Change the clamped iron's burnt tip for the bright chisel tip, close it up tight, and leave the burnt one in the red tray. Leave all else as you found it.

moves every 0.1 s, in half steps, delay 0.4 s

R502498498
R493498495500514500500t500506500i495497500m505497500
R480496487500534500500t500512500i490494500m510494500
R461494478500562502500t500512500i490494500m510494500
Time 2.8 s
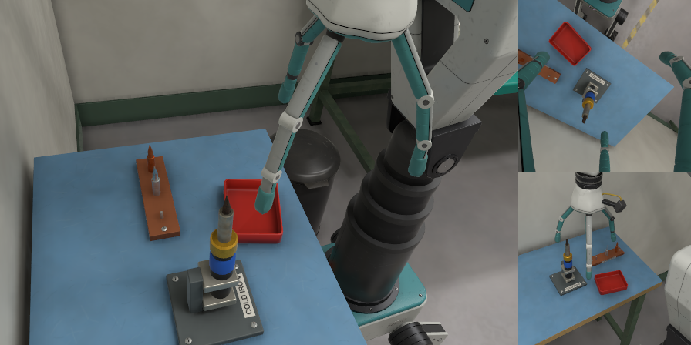C546 R525581337500600500536500407175t500404700i583548700m417548700e473521411

R443492472500586502500t500511500i491495500m509495500
R432492466500604500500t500511500i490495500m510495500
R427494463500614500500t500511500i490495500m510495500
R430504466500618500500t500511500i491495500m509495500e510470512
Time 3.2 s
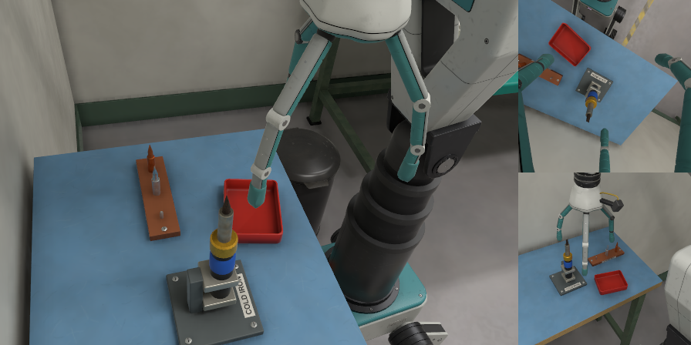C546 R523580336500600500525500403161t500413700i575543700m425543700e473521412

R440514469500620502500t500511500i491494500m509494500
R453528475500622502500t500511500i491494500m509494500
R464542481500622502500t500511500i490494500m510494500
R476558486500622502500t500511500i490494500m510494500
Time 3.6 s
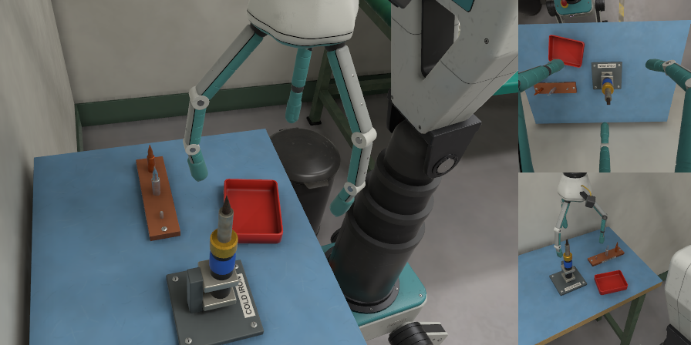C546 R512580331500600500467500406134t500427700i563537700m437537700e474517413

R485570492500620502500t500511500i490494500m510494500e504492503
R494580497498620502500t500511500i490494500m510494500e507490497
R500586498498620502500t500512500i490494500m510494500e507492493
R502582498498612500500t500512500i490494500m510494500e505496493
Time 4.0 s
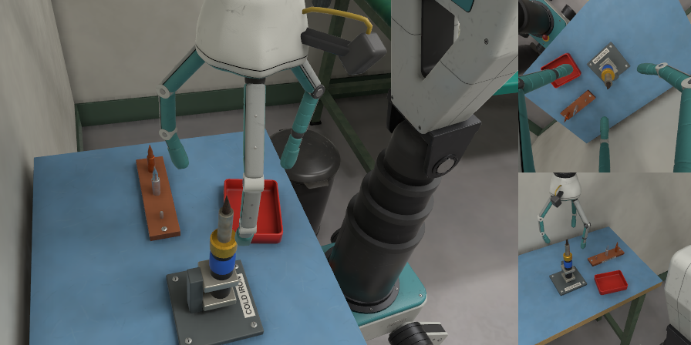C546 R504585327500600501414501449106t500441700i552530700m448530700e476513414

R502570498500594500500t500512500i489494500m511494500
R502548500500566500500t500512500i489494500m511494500
R502526500500538500500t500511500i489494500m511494500
Rt500506500i495497500m505497500
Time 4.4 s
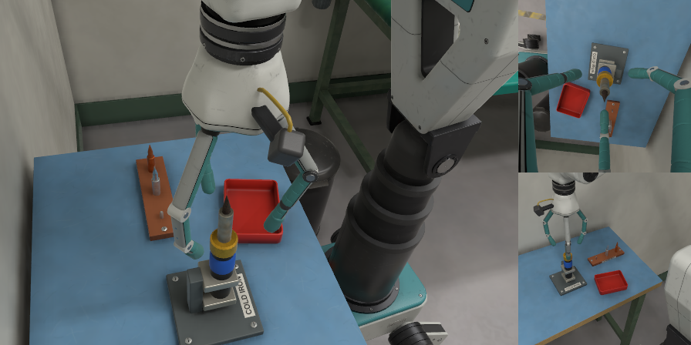C546 R502598326500600500401500515077t500456700i540523700m460523700e477511413

Rt500503500i495497500m505497500
Rt500509498i490494497m511494497
Rt500501500i498499500m502499500
Rt500499500
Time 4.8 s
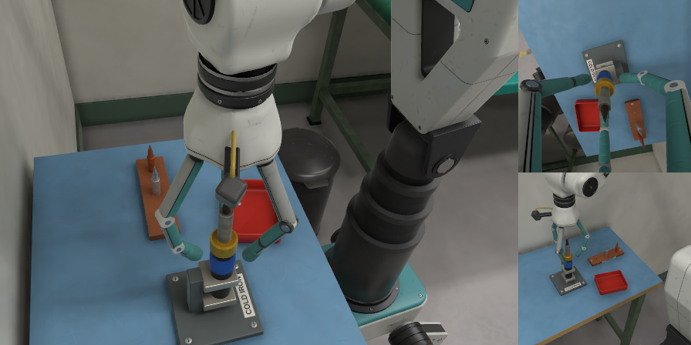C546 R502606326500600500413500550047t500471700i526515700m474515700e478511412

hold
R504498499
R506496499
hold
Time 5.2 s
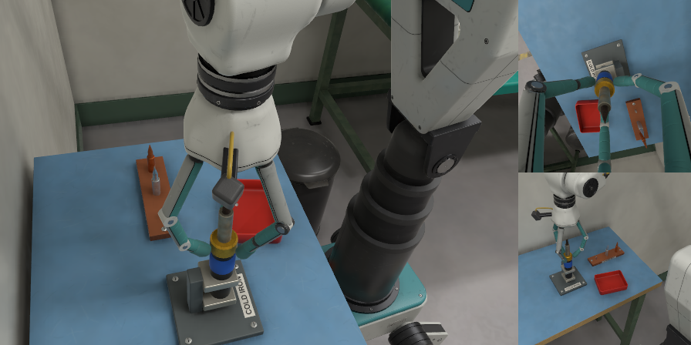C546 R502607326500600500414500551034t500476699i520512699m480512699e478511412

hold
hold
Ri499499500m501499500
R502500498t500505500i495497500m505497500
R500500498500498502500
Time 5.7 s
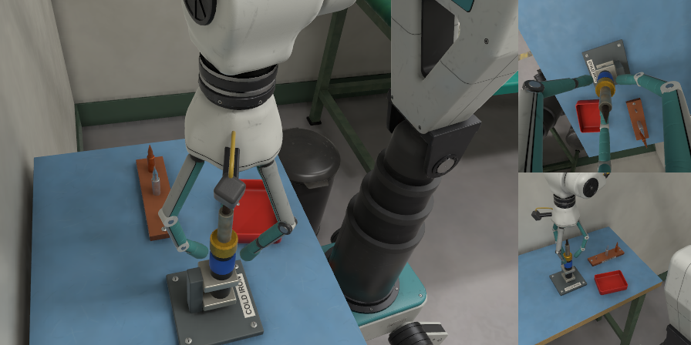C546 R502606326500600500414500551041t500473699i523513700m477513700e478511412

Rt500505500i495497500m505497500
R502500500500496502500t500505500i496498500m504498500
R502498500500492500500t500502500i497498499m503498499
R502498500500486500500t500507498i490494496m511494496
R502498498500478500500t500513495i481489492m519489492
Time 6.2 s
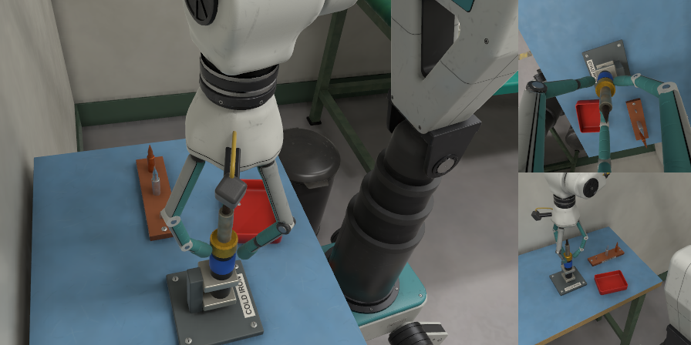C546 R502606326500600500414500550031t500478699i519511700m481511700e478511412

R502498498500470500500t500518493i476486490m524487490
R504498499500460500500
R502498498500450500500
R502498498500436500500t500515495
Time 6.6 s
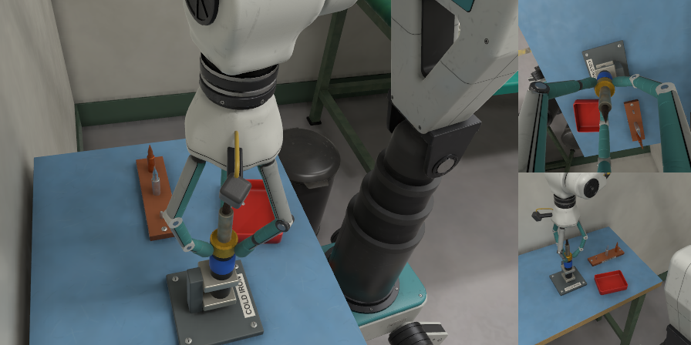C546 R502607326500600500411500546026t500481699i517510699m483509699e478511412

R502496498500422500500m525489491e487522504
R502496498500398500500
R502496498500378500500
R502498498500366500500
